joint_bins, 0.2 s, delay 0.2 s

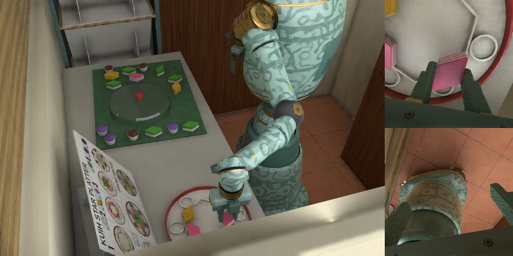R joints 32 44 -70 119 71 -103 101, 293 -175 -7, 0 1 -100, 0 -100 -1, 110. L joints -46 22 85 78 90 -113 -85, -133 670 64, 0 0 -100, -68 -74 0, 35. Torso joints 377. Base. Camera -421 1286 1034, 42 -61 -67, -83 -56 0

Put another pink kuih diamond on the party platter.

128 128 128 128 128 128 128 255 128 128 128 128 128 128 128 71 128 128 128 128
